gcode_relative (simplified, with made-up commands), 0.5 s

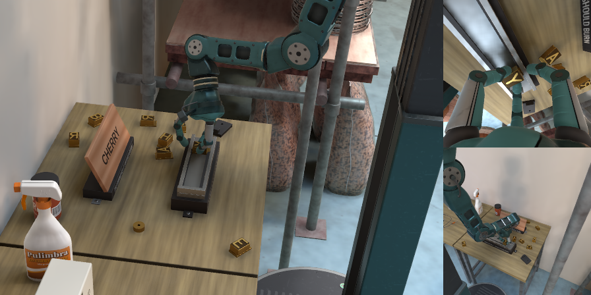R 385 -44 819, 12 0 -99, 52 -85 7, 31, tips 0 -21 153, 24 14 153, -20 11 154. Camera 227 1406 1791, 5 -83 -56, -99 -11 6

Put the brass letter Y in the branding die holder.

G91 G1 X0.2 Y34.8 Z0.0 A0.0 B0.0 C0.0 S16.2
